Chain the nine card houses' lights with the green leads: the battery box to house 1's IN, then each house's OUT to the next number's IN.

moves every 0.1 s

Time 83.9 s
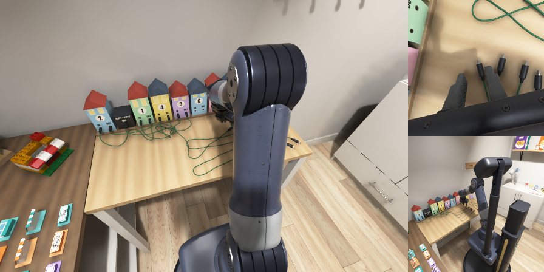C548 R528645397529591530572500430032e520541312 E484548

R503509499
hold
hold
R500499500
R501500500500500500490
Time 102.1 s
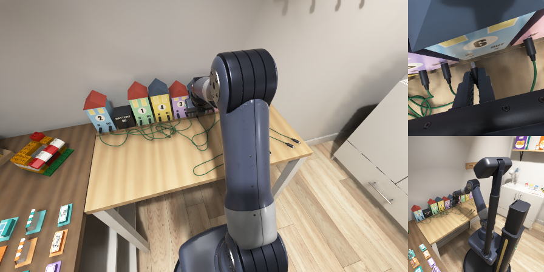C548 R490646412488591540596500527011e514546319 E484548

R499500507
R499500509
R498499508501500500500
R498499510
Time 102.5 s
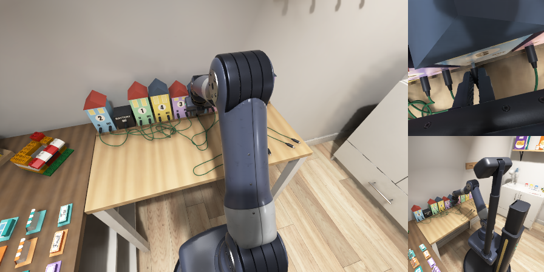C548 R490646415488591540596500527011e514547322 E484548

R497499511
R498500510
hold
hold
R500499502
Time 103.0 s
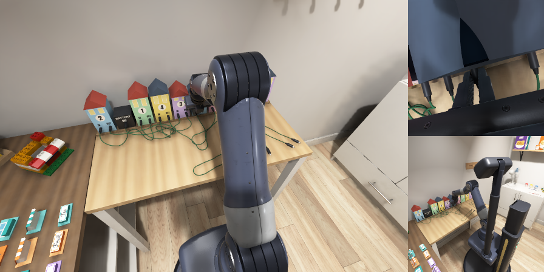C548 R489646417489591540596500527011e513548323 E484548

R500500500501500500513
R501499499
hold
R501499499
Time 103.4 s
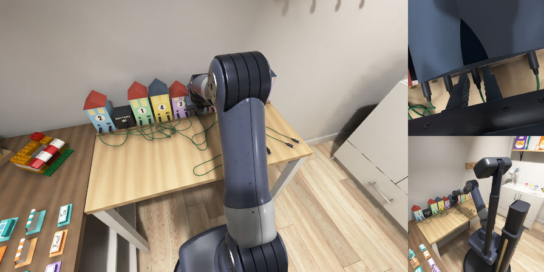C548 R489646417489591540596500527024e513548323 E484548

R500499499
R502495496
R505490493501502500504
R515487487500509500500
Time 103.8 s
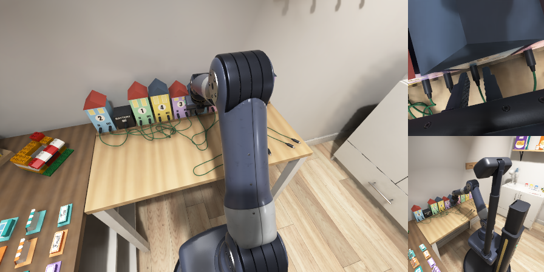C548 R490644415489591541597500526027e514547321 E484548

R527486482500518500500
R541490479500528500500
R552496477500536500500
R557499477500540500500
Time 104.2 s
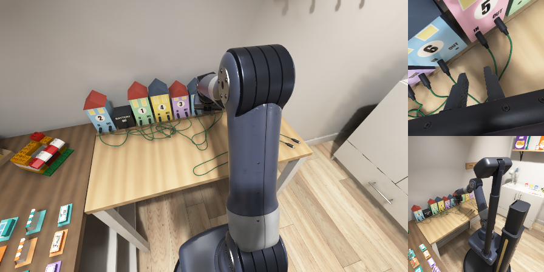C548 R506640407505590542599500488028e518541312 E484548

R558500476499542500500
R559501476499543500500
R558501477500542500503
R559501476500542499500
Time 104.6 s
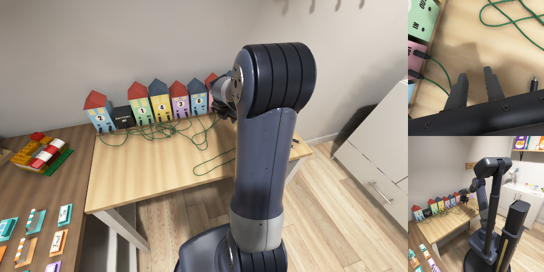C548 R531640397528591531573501432028e522539309 E484548

R558500476499542499500
R558500476499542500500
R559500477499543500500
R558501477499542500500
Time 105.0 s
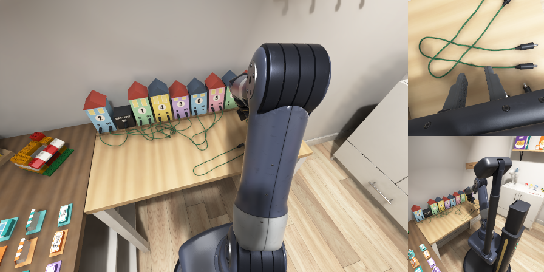C548 R556640387541591508519500402031e528540311 E484548

R557501477499541499500
R557501476500541499500
R556502477500541500500
R546507481500534500500
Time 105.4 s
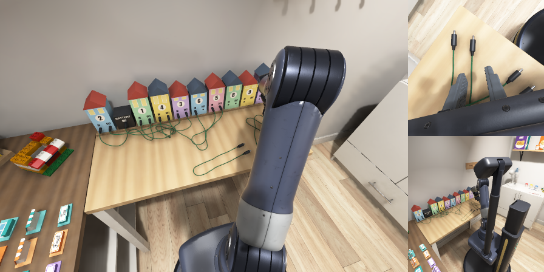C548 R580641377538591483459500409031e539544317 E484548

R535513486499525500500
R520515491499514500500
R508513496500506499500
R501508499
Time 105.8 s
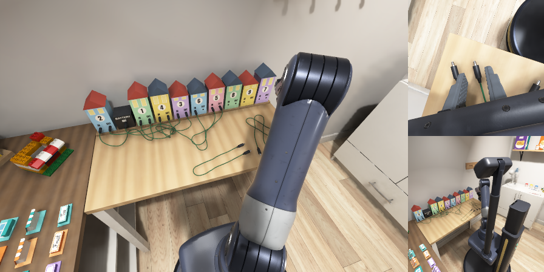C548 R590647372532591473437500422031e545548321 E484548

hold
hold
hold
R501505499500499500491
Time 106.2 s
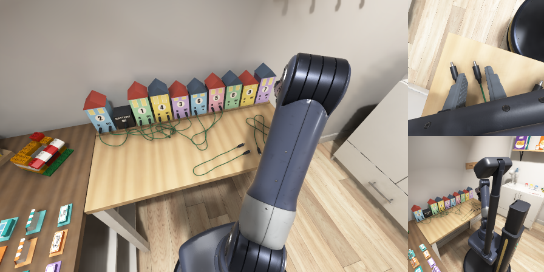C548 R590648373533591474437500422031e545549322 E484548

R502511498
R502514498
R501514499
R500509499
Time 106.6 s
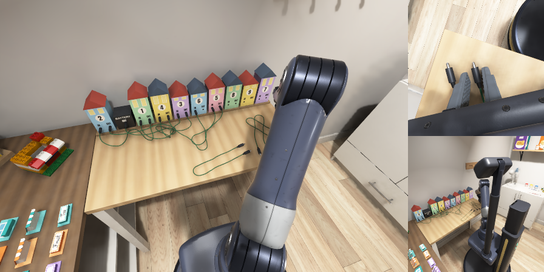C548 R591654372533591473437500422022e547550324 E484548

R500503499
hold
R500500500500500500478
hold
hold
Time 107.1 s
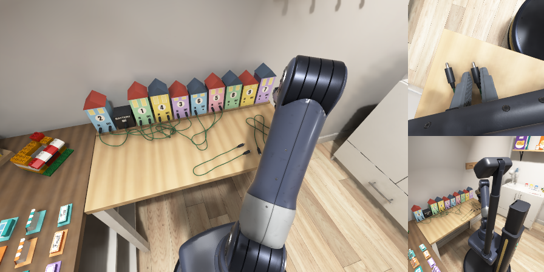C548 R591654372533591473437500422012e547551324 E484548

hold
R500500499
hold
hold
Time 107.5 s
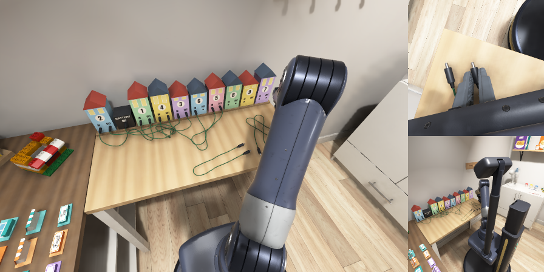C548 R591654372533591474438500422011e547551324 E484548

R500494499
R500486499
R497476501500498500500
R492471503500494500500
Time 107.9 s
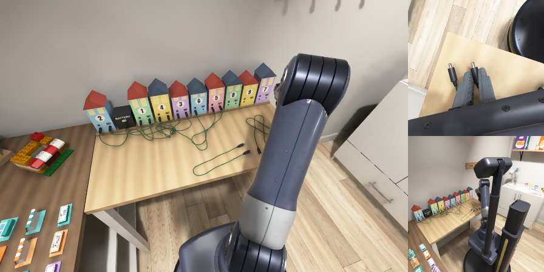C548 R591649372533591474438500421011e545549322 E484548

R480475509500484500500
R467482514500474500500
R456490519500465500500
R449495522500459500500
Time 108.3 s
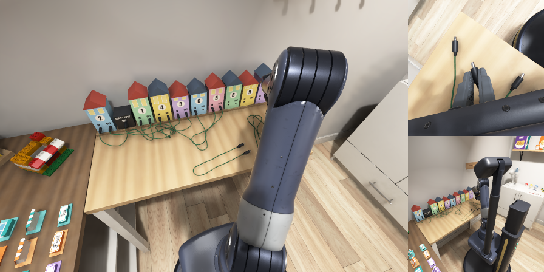C548 R580641377539591484463500407011e537543315 E484548

R446498523500457500500
R448499523501458501500
R448498523501458501500
R447498524500457501500
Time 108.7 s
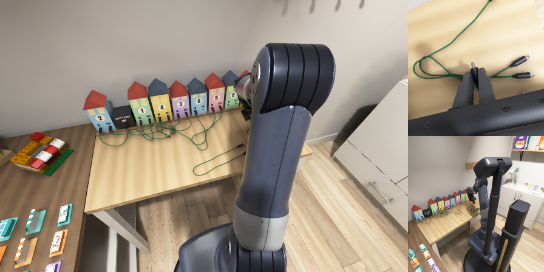C548 R555640389540590514534500406011e528539310 E484548

R447498524500457501500
R447499524501458501500
R446498524501457501500
R448498523500457501500
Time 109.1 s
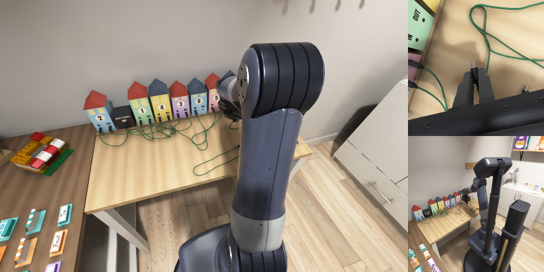C548 R531639399524591535584500445011e523539308 E484548

R448497524500458501500
R447498524501458501500
R451501523501460501500
R458504520501466501500
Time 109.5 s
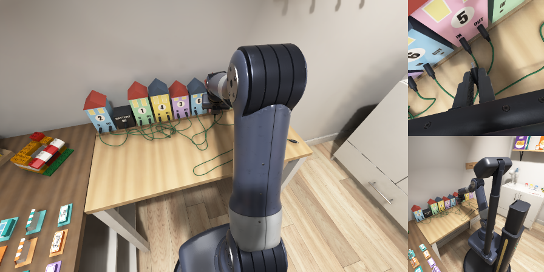C548 R509639409499591542600500504011e520541313 E484548

R471510516500477501500
R484515512500487501500
R493514507500494501500
R498510504
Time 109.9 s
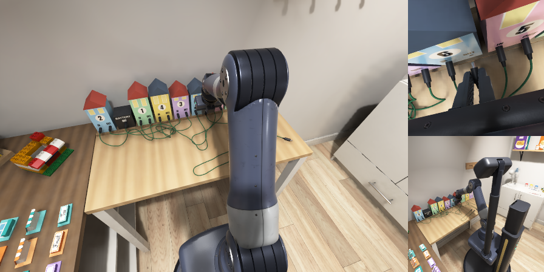C548 R500644414488591540596500528011e518545320 E484548

hold
R501501500
hold
hold
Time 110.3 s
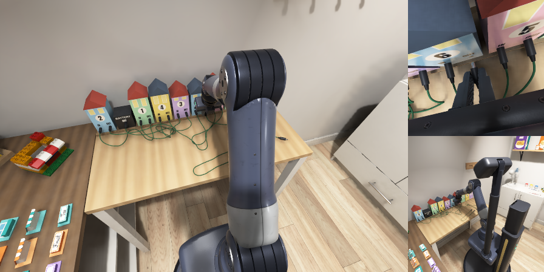C548 R500646415488591541596501528011e518546321 E484548

hold
hold
R500500502
R499500505
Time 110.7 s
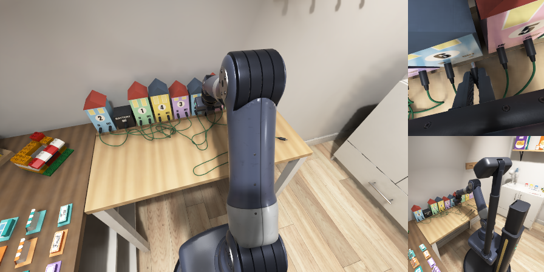C548 R500646415488591541596501527011e518546321 E484548

R498500507
R498499508
R498499509
R497500512
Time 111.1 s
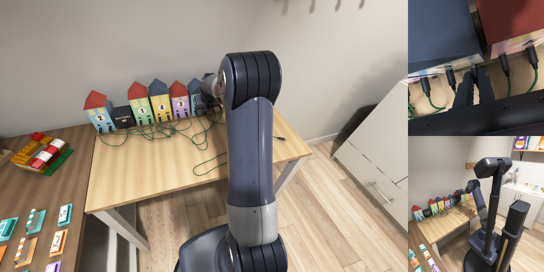C548 R499646418488591540596501528011e518548324 E484548

hold
hold
R499500504
R499500504501500500500
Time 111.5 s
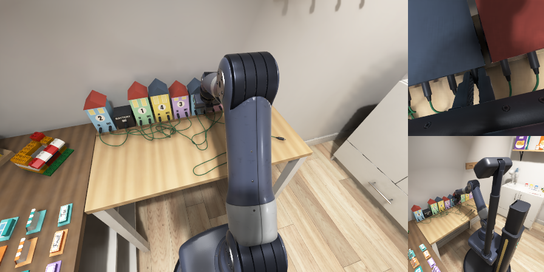C548 R499646420488591539596501527011e517549325 E484548

hold
hold
R500500502
R500500500502500500513
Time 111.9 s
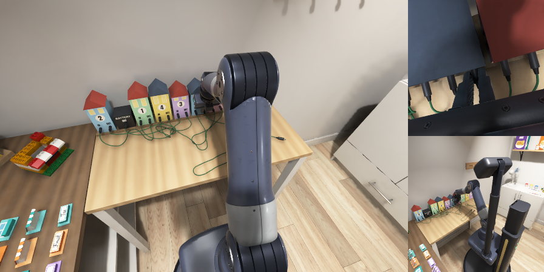C548 R499646419488591540596500528011e517549325 E484548

R500500499
R501500499
hold
R501498499
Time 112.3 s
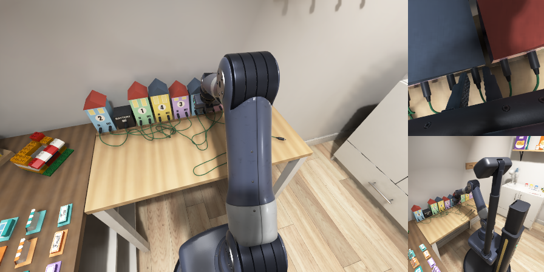C548 R499646419489591541596500528024e517548324 E484548

R502494496500501500500
R506489492500503500505
R517486486500511500500
R530486481500520500500
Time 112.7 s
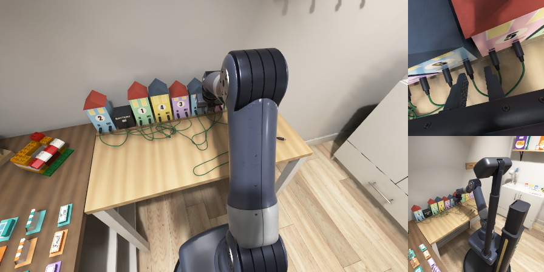C548 R504642415493591542599500516029e518545320 E484548

R544491478500530500500
R555497476499539500500
R559500475499543500500
R561501475500545500500
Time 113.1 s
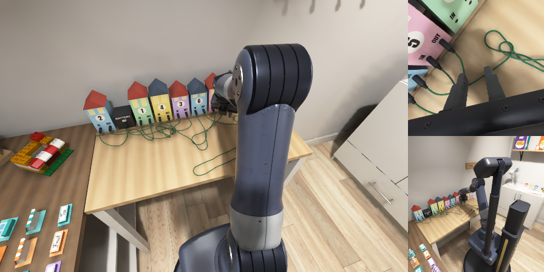C548 R527640405516591538592500460029e522541312 E484548

R560500476500544500500
R561501475499545500503
R561500475499545499500
R561501475500545499500
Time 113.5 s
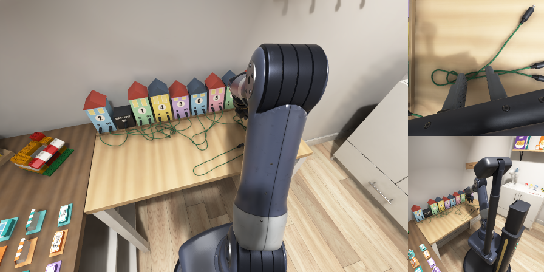C548 R553640394537591520547500412032e527540311 E484548

R561501475500545499500
R559501476499544500500
R555505478499540500500
R545511482499533499500
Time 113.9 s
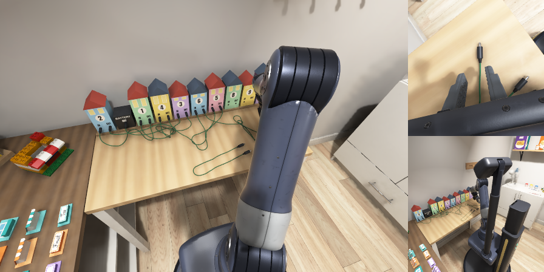C548 R577642385541591495488500401032e535543316 E484548

R530515487500523499500
R516516493500512500500
R506511497500505500500
hold
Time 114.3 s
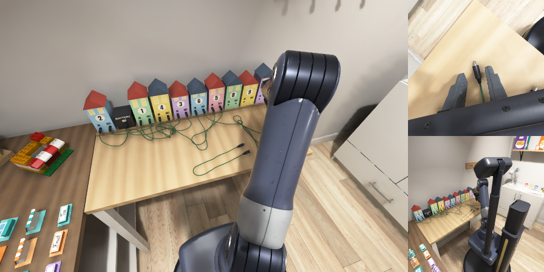C548 R583648382540591488471500404032e540547321 E484548

hold
R500499500
R500500500500500500490
R502503499
R503507499
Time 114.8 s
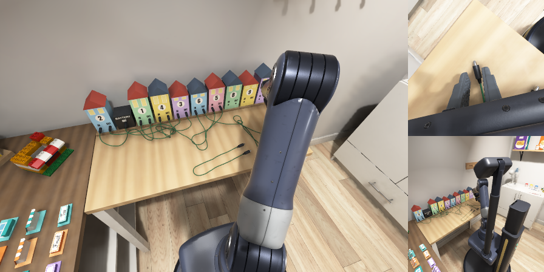C548 R583648382540591488471500404022e540547322 E484548

R502511499500501500500
R501513499
R501511500
R500507500
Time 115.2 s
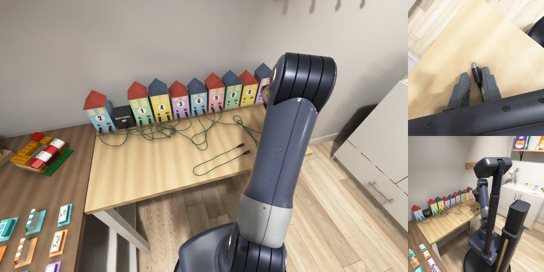C548 R584653382540591487470500405022e541549324 E484548

R500504499
R500501499
hold
R500500499500500500478
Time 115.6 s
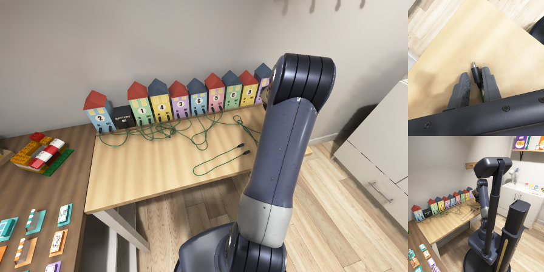C548 R584654382540591487470500405022e542550324 E484548

hold
hold
hold
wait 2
R500494500
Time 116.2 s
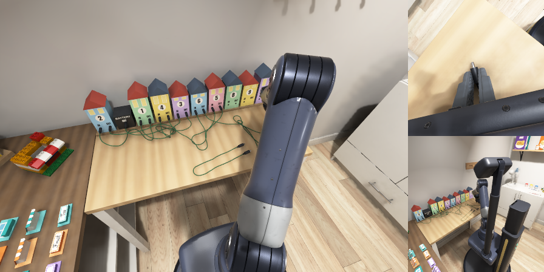C548 R584654382540591487470500405011e542550324 E484548

R500487500
R500477501500498500500
R499471504500494500500
R497473512500485500500
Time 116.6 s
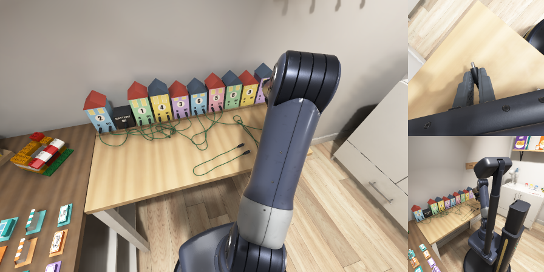C548 R584645383541591489474500403011e540547320 E484548

R496481520500475500500
R495490528500466500500
R494495533501461500500
R493498535501459500500
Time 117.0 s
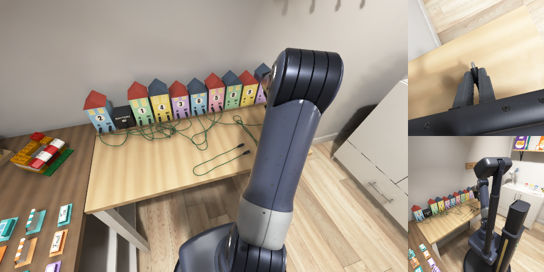C548 R582640394541591508521500402011e539545318 E484548

R493498535501457500500
R493498535501457500500
R493497535501458500500
R493497535501457500500
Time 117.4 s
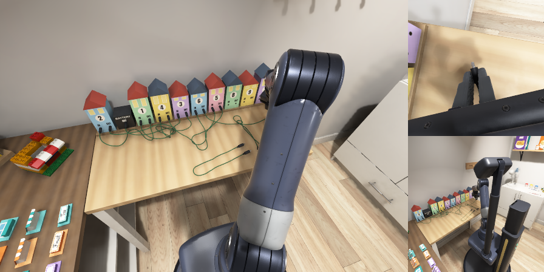C548 R578640410528591531575500433011e541546320 E484548

R493497535501457500500
R493497534501457500500
R492498534500458500500
R493501531501462500500
